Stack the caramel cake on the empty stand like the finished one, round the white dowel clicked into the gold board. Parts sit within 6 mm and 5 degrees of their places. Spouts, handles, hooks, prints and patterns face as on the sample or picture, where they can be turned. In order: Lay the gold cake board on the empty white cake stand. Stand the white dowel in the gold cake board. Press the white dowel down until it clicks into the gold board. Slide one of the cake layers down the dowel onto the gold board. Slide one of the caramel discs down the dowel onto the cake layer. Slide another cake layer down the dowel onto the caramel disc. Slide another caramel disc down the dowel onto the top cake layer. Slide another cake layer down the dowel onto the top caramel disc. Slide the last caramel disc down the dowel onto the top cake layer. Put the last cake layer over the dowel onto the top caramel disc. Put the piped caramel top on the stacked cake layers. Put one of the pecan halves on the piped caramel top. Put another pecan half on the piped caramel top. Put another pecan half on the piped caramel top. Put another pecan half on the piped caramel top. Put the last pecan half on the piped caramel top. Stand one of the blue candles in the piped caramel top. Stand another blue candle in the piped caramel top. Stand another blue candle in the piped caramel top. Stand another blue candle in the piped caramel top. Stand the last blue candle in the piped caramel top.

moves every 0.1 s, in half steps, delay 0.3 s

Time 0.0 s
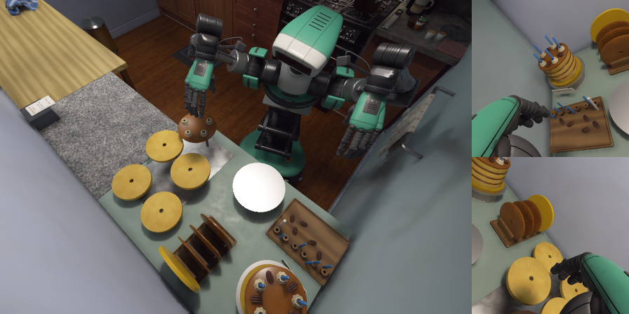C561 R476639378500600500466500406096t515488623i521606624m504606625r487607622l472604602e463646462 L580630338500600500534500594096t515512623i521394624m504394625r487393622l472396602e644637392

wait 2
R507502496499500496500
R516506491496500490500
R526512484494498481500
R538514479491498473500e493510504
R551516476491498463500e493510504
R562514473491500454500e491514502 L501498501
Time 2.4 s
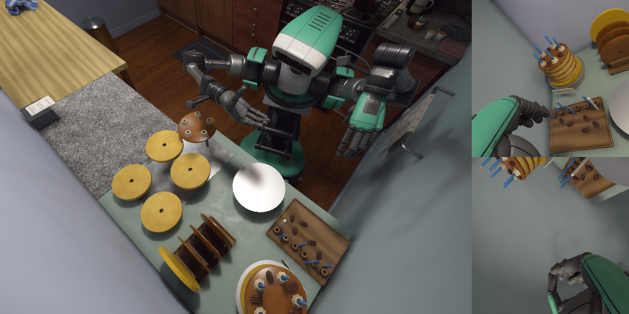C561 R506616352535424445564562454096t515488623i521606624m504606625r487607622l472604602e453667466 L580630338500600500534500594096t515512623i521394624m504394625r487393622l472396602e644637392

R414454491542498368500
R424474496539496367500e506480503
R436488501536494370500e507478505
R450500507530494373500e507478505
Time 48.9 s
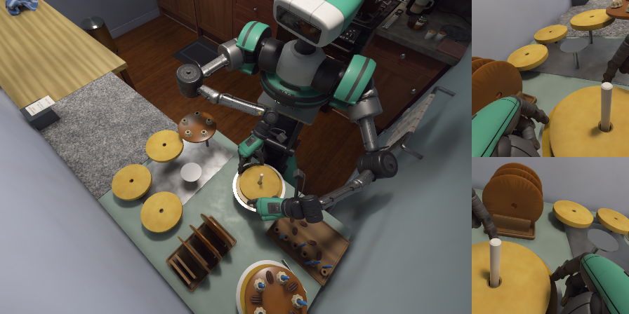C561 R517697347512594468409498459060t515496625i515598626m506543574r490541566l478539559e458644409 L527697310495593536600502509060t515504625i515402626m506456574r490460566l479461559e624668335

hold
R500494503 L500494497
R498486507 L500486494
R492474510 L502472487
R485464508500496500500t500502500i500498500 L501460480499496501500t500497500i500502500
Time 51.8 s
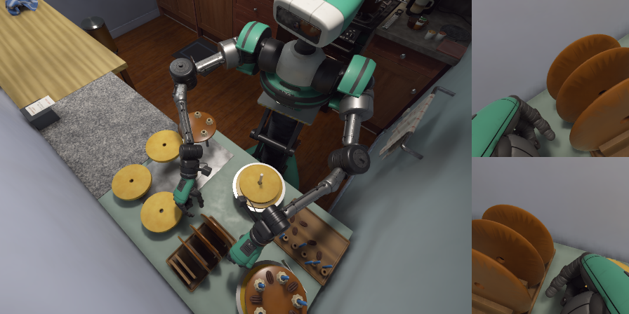C561 R465699303535588468432500427017t515524625i515569626m506544575r490541566l478539559e451647420 L504694269492599507568500574017t515475624i515431626m507457574r490460566l478461560e593656332

R525506477t500505500i500493500 L478514523t500495500i500507500
R519500483t500504500i500493500 L484504518t500496500i500507500
Rt500505500i501493500 L490500509t500496500i501507500
Rt500505500i501493500 L496498504t500496500i501507500
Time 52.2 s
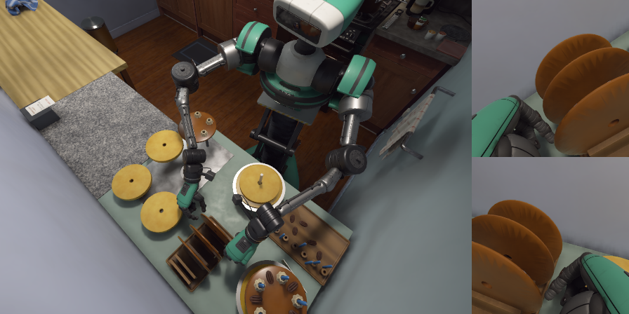C561 R469703299535588468432501427009t515530625i515564626m506544575r490541566l478539559e454649416 L499698273492599508568500574008t515470624i515437626m507457574r490460566l478461560e591658333

Rt500505500i501493500 Lt500495500i501507499
Rt500505500i501494499 Lt500495500
Rt500502499 Lt500498499
Rt500507497i501492497m500500498r500500499 Lt500494498i501508498m500500499r500500499l501500499
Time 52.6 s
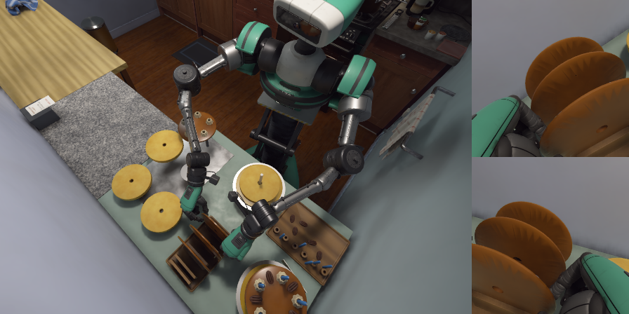C561 R471703298535588468432501427000t515535625i516556627m506544575r490541566l478539559e455649414 L497699274492599508568500574000t515466625i516445626m507457574r490460566l478461560e590658333

Rt501511496i502488496m500500497r500500497l501500497 Lt501490496i502512496m500500497r500500497l501500497
Rt501513495i502487495m500500497 Lt501488496i502513495
Ri502489496m500500497r500500497 Lm500500497r500500497l501500497
R503498500t501513496i501490496m500500497r500500497l501500498 Lt501487496i502512496m500500497r500500497l501500497
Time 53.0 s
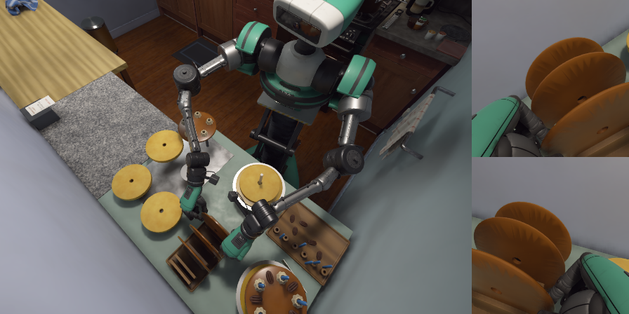C561 R471703298535588468432500427000t515535625i517552626m506544574r490541566l478539559e455649414 L497699274492599508568500574000t515465625i516447626m507456574r490460566l479461559e590658333

R501488501i501491497m500500497l501500498 L501488501m500500497r500500497
R501474501m500500497r500500497l500500498 L501474501m500500497r500500497l500500498
R500454500m500500497l500500498 L500454500t501488496m500500497r500500497l500500498
R501440501499500501500m500500497r500501497l500500498e496470504 L501440501499502501500
